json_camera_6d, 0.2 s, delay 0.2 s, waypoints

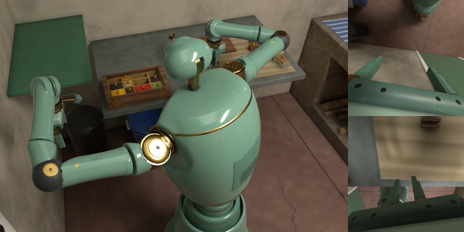R 188 -254 1651, 2 69 72, 88 -35 32, 27. L -404 58 1197, 2 70 72, 18 70 -69, 110. Base. Camera 1124, -2 -69 -72
{"right": {"position": [0.188, -0.254, 1.651], "rotation": [-0.474, -0.630, 0.615, 0.880, -0.352, 0.317], "gripper": 0.027}, "left": {"position": [-0.404, 0.058, 1.197], "rotation": [0.983, -0.144, 0.115, 0.183, 0.704, -0.686], "gripper": 0.110}, "base": [0.000, 0.000, 0.000]}

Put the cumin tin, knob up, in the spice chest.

{"right": {"position": [0.291, -0.279, 1.672], "rotation": [-0.012, -0.723, 0.691, 1.000, -0.023, -0.007], "gripper": 0.027}, "left": {"position": [-0.404, 0.058, 1.197], "rotation": [0.984, -0.138, 0.109, 0.175, 0.709, -0.684], "gripper": 0.110}, "base": [0.000, 0.000, 0.000]}
